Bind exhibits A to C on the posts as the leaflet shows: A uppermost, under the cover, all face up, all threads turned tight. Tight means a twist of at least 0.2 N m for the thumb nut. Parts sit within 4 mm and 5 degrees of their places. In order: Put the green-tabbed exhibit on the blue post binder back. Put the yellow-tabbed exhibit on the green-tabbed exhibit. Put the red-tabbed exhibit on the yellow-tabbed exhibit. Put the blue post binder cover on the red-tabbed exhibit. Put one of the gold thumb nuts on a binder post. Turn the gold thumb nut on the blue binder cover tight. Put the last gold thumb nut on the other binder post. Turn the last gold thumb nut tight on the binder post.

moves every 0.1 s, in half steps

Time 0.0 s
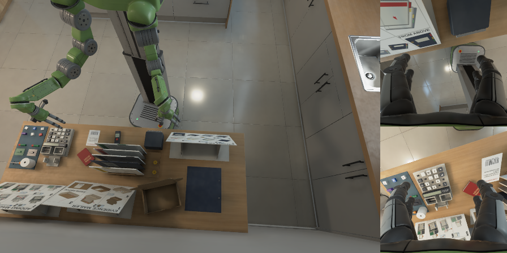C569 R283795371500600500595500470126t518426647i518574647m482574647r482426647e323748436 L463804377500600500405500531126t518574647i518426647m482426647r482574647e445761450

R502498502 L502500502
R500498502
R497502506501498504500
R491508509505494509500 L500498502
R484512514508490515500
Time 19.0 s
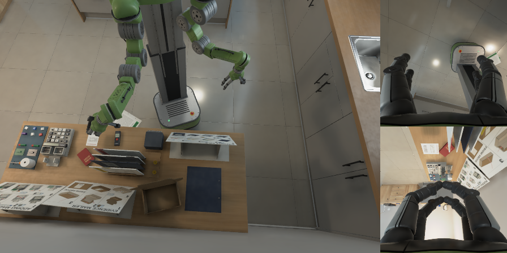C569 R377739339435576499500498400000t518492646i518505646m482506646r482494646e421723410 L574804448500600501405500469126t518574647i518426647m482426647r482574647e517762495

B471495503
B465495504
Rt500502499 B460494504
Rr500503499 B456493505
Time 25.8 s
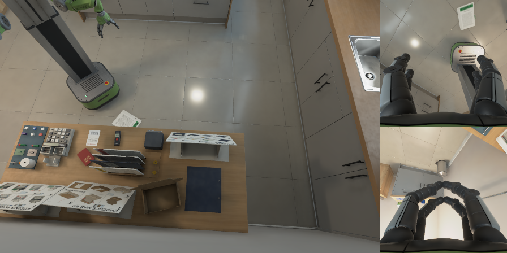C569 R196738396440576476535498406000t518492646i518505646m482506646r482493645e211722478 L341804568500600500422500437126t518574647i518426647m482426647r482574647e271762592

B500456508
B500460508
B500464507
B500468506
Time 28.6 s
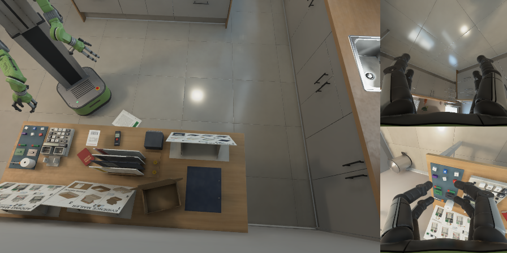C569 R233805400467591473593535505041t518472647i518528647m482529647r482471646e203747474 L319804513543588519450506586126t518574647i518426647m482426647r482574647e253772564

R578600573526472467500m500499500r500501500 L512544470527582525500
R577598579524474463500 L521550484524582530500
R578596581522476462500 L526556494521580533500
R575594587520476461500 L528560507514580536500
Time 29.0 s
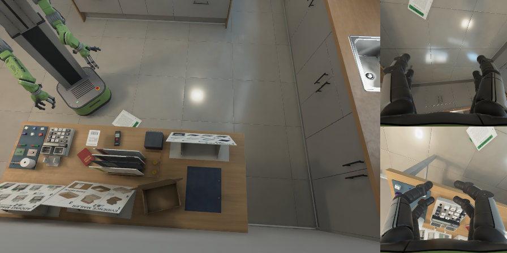C569 R248824414491598484596513524041t518472647i518528647m482528647r482472646e201754480 L322814509534593514499486599126t518574647i518426647m482426647r482574647e257774561

R575590591517474462500 L527564518508582539500
R574588596514470464500 L524562527500582539500
R575584598510466467500 L517558531495582536500
R574582600503462470500 L507554527490582533500
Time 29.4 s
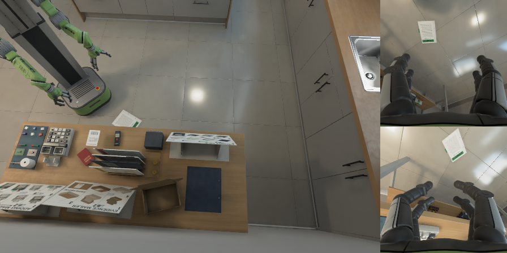C569 R265843434517598495588487545041t518472647i518528647m482528647r482472646e199763487 L327828513511599502558492581126t518574647i518426647m482426647r482574647e262775562

R573580602498458471500 L496554523486584529500
R573576606489452475500 L489562512486586520500
R571570605485450478500 L485570503490588510500
R558554588485458482500 L486582497495590501500
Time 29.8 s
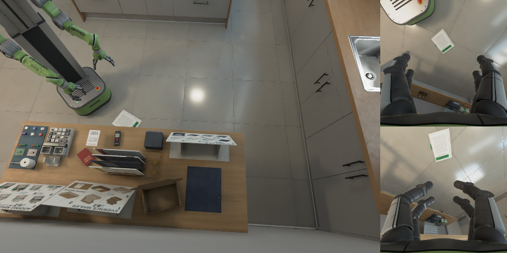C569 R281859455534594498565478572041t518472647i518528647m482528647r482472646e200769494 L325841515493599493594509532126t518574647i518426647m482426647r482574647e265777563

R541538565487468486500 L491590492499590495500
R521518535493482492500 L496594491501590489500
R505504512498494496500 L501590494503586483500
L502572497503572483500
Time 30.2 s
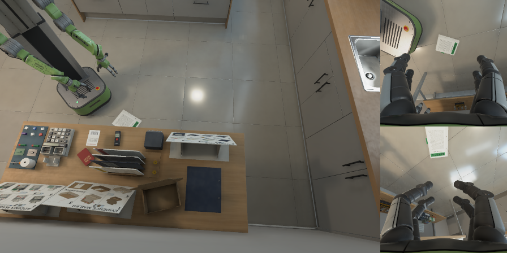C569 R287865464539592498552480583041t518472647i518528647m482528647r482472646e201771496 L324861514494600498595505469126t518574647i518426647m482426647r482574647e268778560

R497498501 L501548498503552486500
L500524500502528492500
L500506500500510496500
hold
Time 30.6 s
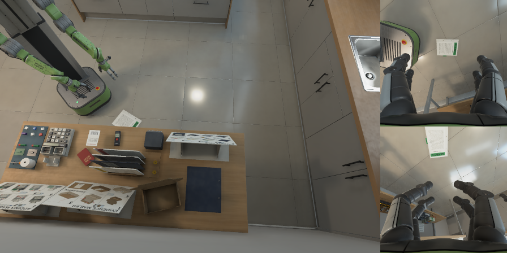C569 R287865464539592498552479583041t518472647i518528647m482528647r482472646e201771496 L325868514500600500584500446126t518574647i518426647m482426647r482574647e268779559

hold
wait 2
R498500499 L497498501
L495498501
hold
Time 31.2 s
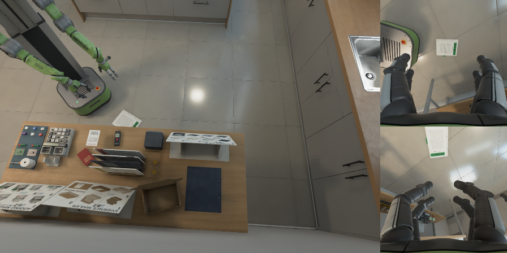C569 R287865464539592498552479583041t518472647i518528647m482528647r482472646e201771496 L325867514500600500585500447126t518574647i518426647m482426647r482574647e268779559

hold
L500496500
hold
R498500499 L500500500
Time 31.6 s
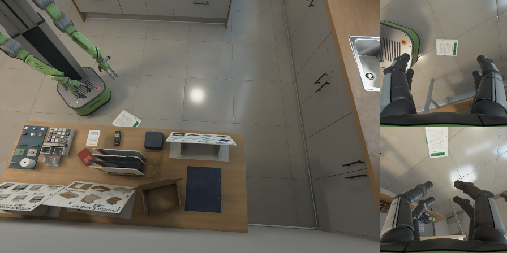C569 R287865464539592498552479583041t518472647i518528647m482528647r482472646e201771496 L325867514500600500585500447126t518574647i518426647m482426647r482574647e268779559

R498504499e501510498 L497504501e501506498
R497512501e500518500 L497510501e500516500
R496520502e500522500 L497518501e500524500
R499524502e503526499 L500524500e503526499
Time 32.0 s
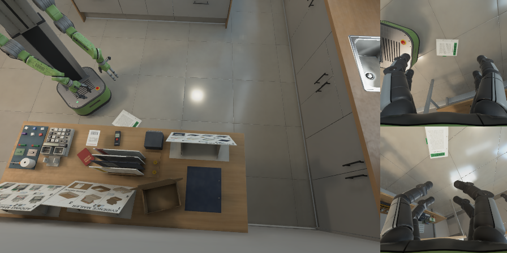C569 R287868464539592498552479583041t518472647i518528647m482528647r482472646e201774496 L325870514500600500585500447126t518574647i518426647m482426647r482574647e267782559

R500530500e503532499 L499530502e503532499
R500536500e501540498 L499538502e503538499
R497544501e501546498 L497544501e501544498
R497548501e503546499 L498548499e504546498
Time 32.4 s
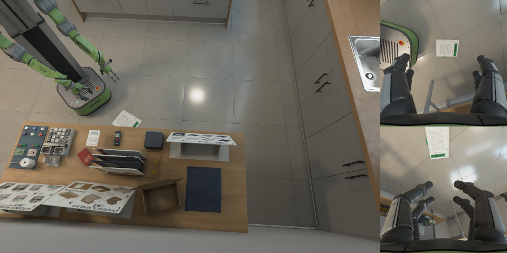C569 R287874464539592498552479583041t518472647i518528647m482528647r482472646e201782496 L325877514500600500585500447126t518574647i518426647m482426647r482574647e268789559

R498554499e506546497 L498554499e505548496
R500556500e506548497 L500556500e505546496
R499552502e504548498 L499552502e504546498
R499544502e500546500 L499544502e500546500
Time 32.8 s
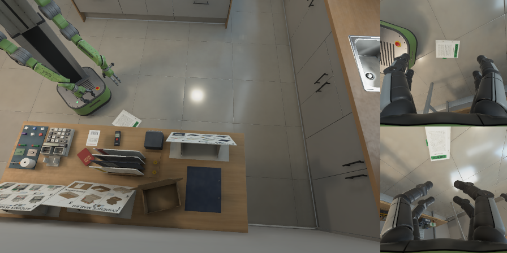C569 R287886464539592498552479583041t518472647i518528647m482528647r482472646e202792496 L325889514500600500585500447126t518574647i518426647m482426647r482574647e268799559

R497544501e501546498 L497544501e500546500
R497544501e501546498 L497544501e501546498
R497544501e501546498 L498542499e501546498
R497544501e501546498 L500542500e501546498
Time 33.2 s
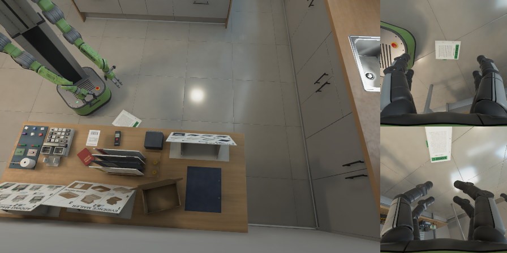C569 R287897464539592498552479583041t518472647i518528647m482528647r482472646e202802496 L325899514500600500585500447126t518574647i518426647m482426647r482574647e268809559

R498546499e503546499 L499546502e503546499
R500546500e503546499 L499546502e503546499
R499542502e501546498 L498542499e501546498
R499542502e500546500 L498542499e501546498
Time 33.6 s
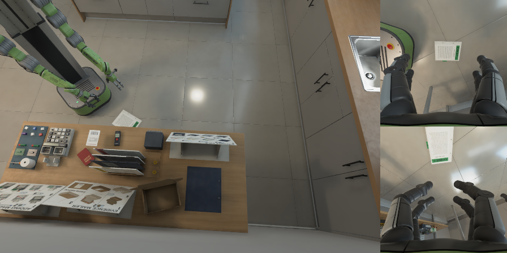C569 R287907464539592498552479583041t518472647i518528647m482528647r482472646e202812496 L325909514500600500585500447126t518574647i518426647m482426647r482574647e268819559

R497546501e501546498 L497546501e501546498
R498544499e501546498 L499544502e501546498
R498544499e501546498 L500544500e501546498
R499546502e503546499 L499546502e501546498
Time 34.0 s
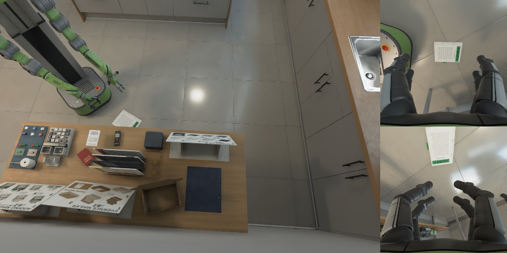C569 R287916464539592498552479583041t518472647i518528647m482528647r482472646e202822496 L325919514500600500585500447126t518574647i518426647m482426647r482574647e268829559

R499544502e503546499 L497544501e500546500
R500544500e501546498 L497544501e501546498
R498544499e501546498 L498546499e501546498
R497546501e501546498 L499546502e503546499
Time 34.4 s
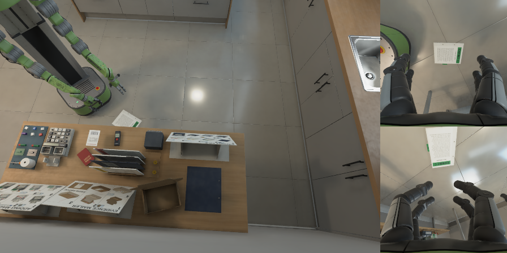C569 R287926464539592498552479583041t518472647i518528647m482528647r482472646e202832496 L325929514500600500585500447126t518574647i518426647m482426647r482574647e268839559

R499546502e503546499 L500544500e503544499
R499542502e501544498 L499542502e500544500
R500540500e501544498 L497542501e500544500
R497542501e501544498 L498542499e501544498
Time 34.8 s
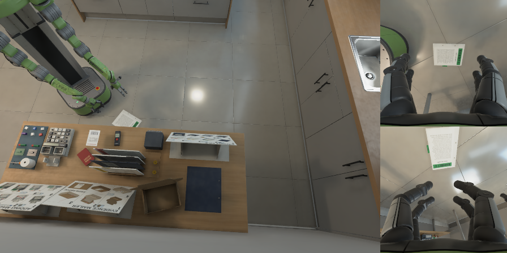C569 R287936464539592498552479583041t518472647i518528647m482528647r482472646e202841496 L325938514500600500585500447126t518574647i518426647m482426647r482574647e268848559

R498544499e503544499 L498544499e503544499
R498544499e501544498 L500542500e501544498
R500544500e501544498 L499542502e501544498
R499542502e501544498 L499542502e501544498
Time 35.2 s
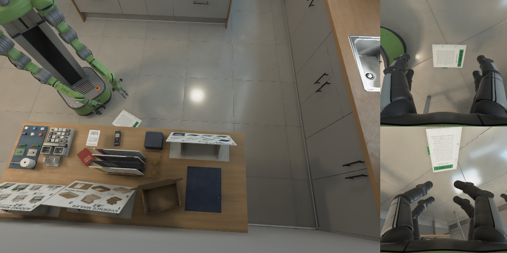C569 R287945464539592498552479583041t518472647i518528647m482528647r482472646e202850496 L325947514500600500585500447126t518574647i518426647m482426647r482574647e268857559

R499542502e500544500 L499542502e501544498
R497542501e500544500 L500542500e501544498
R500544500e501544498 L498544499e501544498
R500542500e501544498 L498542499e501544498
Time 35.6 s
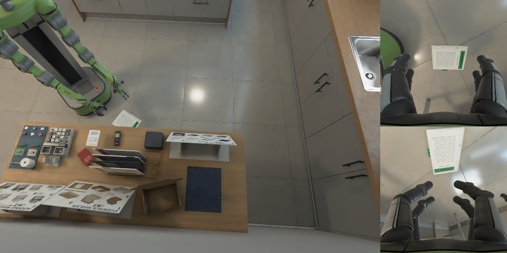C569 R287954464539592498552479583041t518472647i518528647m482528647r482472646e202860496 L325957514500600500585500447126t518574647i518426647m482426647r482574647e268867559

R500540500e500544500 L499540502e500544500
R497536501e497544501 L499536502e499544502
R497530501e496542502 L499530502e499544502
R500522500e497532501 L500522500e500534500
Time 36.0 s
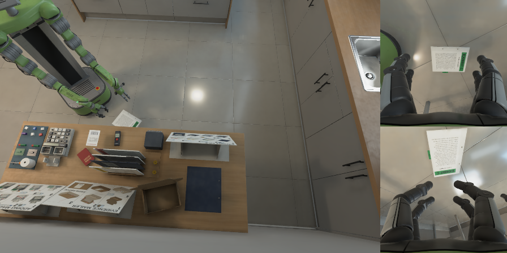C569 R287962464539592498552479583041t518472647i518528647m482528647r482472646e201869496 L325965514500600500585500447126t518574647i518426647m482426647r482574647e268876559

R500516500e501520498 L498516499e501520498
R500510500e503510499 L498510499e501510498
hold
R497502501
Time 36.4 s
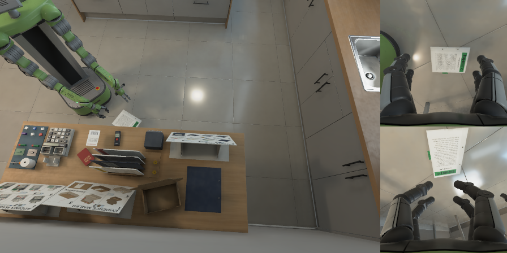C569 R287965464539592498552479583041t518472647i518528647m482528647r482472646e201872496 L325967514500600500585500447126t518574647i518426647m482426647r482574647e267879559

L499500502
hold
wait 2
R500504500 L500504500
R500512500e503512499 L500512500e503512499
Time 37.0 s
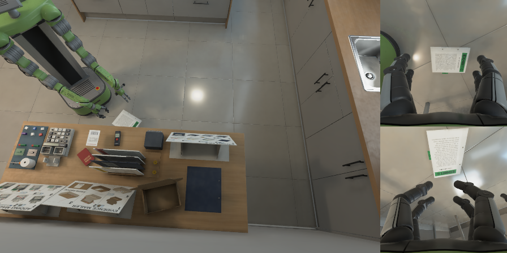C569 R287965464539592498552479583041t518472647i518528647m482528647r482472646e201872496 L325968514500600500585500447126t518574647i518426647m482426647r482574647e268879559

R499522502e500524500 L500522500e500524500
R499530502e500534500 L498528499e500534500
R500536500e501538498 L498536499e500538500
R500544500e503542499 L500544500e503542499
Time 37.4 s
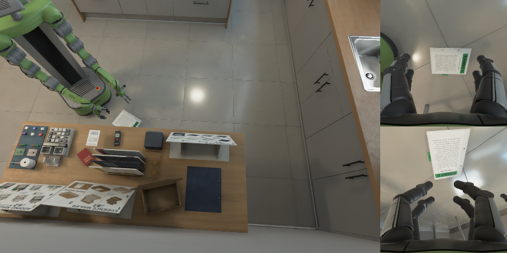C569 R287972464539592498552479583041t518472647i518528647m482528647r482472646e201878496 L325974514500600500585500447126t518574647i518426647m482426647r482574647e268885559

R498550499e504544498 L500552500e504544498
R500554500e506546497 L500554500e505544496
R500548500e504546498 L499548502e501544498
R499542502e500544500 L499540502e500544500
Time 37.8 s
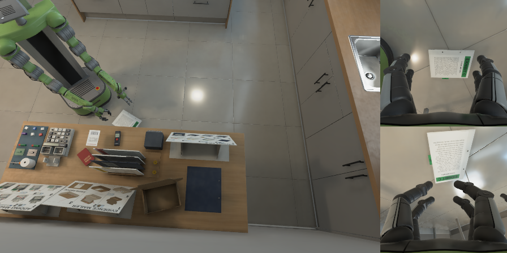C569 R287983464539592498552479583041t518472647i518528647m482528647r482472646e202888496 L325985514500600500585500447126t518574647i518426647m482426647r482574647e268895559

R497540501e500544500 L498540499e500544500
R497546501e503544499 L498546499e501544498
R500544500e501544498 L500544500e501544498
R500542500e501544498 L499542502e500544500
